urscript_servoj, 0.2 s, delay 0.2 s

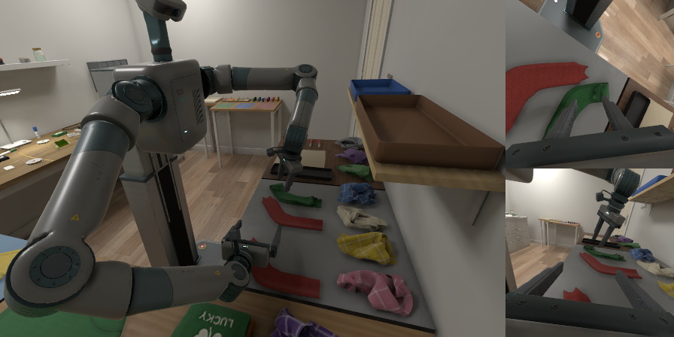R joints 36 65 -80 105 -18 43 -123, 409 -172 832, 0 98 -21, 100 0 0, 127. L joints 90 18 -118 110 -86 81 -53, 442 119 837, -21 31 -93, -55 75 37, 59. Torso joints 730. Camera 591 -769 1377, -27 85 -46, 96 28 -5
servoj([0.6307, 1.1287, -1.4022, 1.8267, -0.3223, 0.7546, -2.1491]) # right
rq_move(2) # right
servoj([1.5757, 0.3105, -2.0561, 1.9266, -1.5073, 1.4212, -0.9273]) # left
rq_move(137) # left
set_torso([0.730])

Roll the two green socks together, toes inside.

servoj([1.5730, 0.5042, -2.0466, 2.1732, -1.7984, 1.2475, -0.7912]) # left
rq_move(125) # left
